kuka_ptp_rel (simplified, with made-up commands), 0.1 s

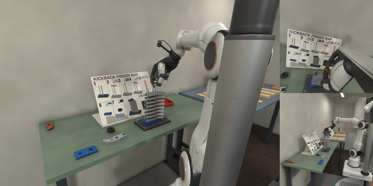R joints 35 -16 105 7 73 -36, 496 -146 231, 6 31 -95, 94 -33 -5, 10, tips 25 45 155, 25 87 156, 9 64 89, -14 61 79, -31 59 72. Torso joints 275. Base. Camera -156 380 451, 79 -53 -30, -55 -84 2

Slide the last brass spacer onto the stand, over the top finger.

PTP_REL {A1 0.04, A2 -0.02, A3 0.85, A4 0.53, A5 -0.89, A6 -0.18}
GRIP(0.0)
